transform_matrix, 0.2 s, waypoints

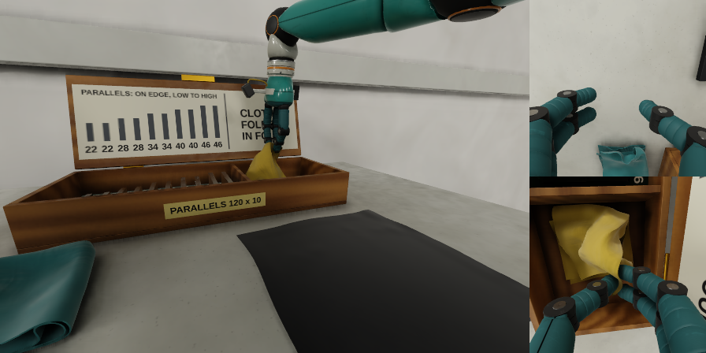R 675 -236 117, 10 2 -99, 99 0 10, 0, tips 0 -8 146, 12 6 148, -12 6 148. L 406 390 146, 1 0 -100, 100 0 1, 44, tips 0 31 145, 12 -30 146, -12 -31 146. Base. Head -20 15. Camera 192 -32 179, 91 -33 -26, -34 -94 0
right matrix: -0.001 0.995 0.102 0.675 1.000 -0.001 0.016 -0.236 0.016 0.102 -0.995 0.117; gripper: 0.000; thumb: 0.000 -0.008 0.146; index: 0.012 0.006 0.148; middle: -0.012 0.006 0.148
left matrix: -0.004 1.000 0.007 0.406 1.000 0.004 0.003 0.390 0.003 0.007 -1.000 0.146; gripper: 0.044; thumb: 0.000 0.031 0.145; index: 0.012 -0.030 0.146; middle: -0.012 -0.031 0.146
base: 0.000 0.000 0.000
head: -0.351 0.262

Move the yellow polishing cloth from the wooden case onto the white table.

right matrix: 0.000 0.995 0.101 0.675 1.000 -0.002 0.017 -0.235 0.017 0.101 -0.995 0.119; thumb: 0.000 0.003 0.142; index: 0.012 -0.004 0.144; middle: -0.012 -0.003 0.144
left middle: -0.012 -0.030 0.146
